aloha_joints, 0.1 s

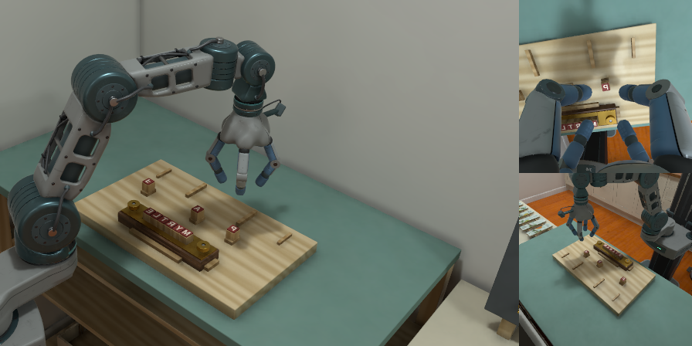R joints -9 23 19 75 2 86 117, 620 -78 195, 0 0 -100, -68 -73 0, 60, tips 0 -40 157, 40 0 158, 0 39 157, -39 0 158. Torso joints 533. Camera -205 -935 956, 61 59 -53, 74 -67 10
[-0.151, 0.399, 0.333, 1.308, 0.029, 1.498, 2.045, 0.37, 0.000, -0.040, 0.157, 0.040, 0.000, 0.158, 0.000, 0.039, 0.157, -0.039, 0.000, 0.158, 0.533]

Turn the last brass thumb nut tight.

done
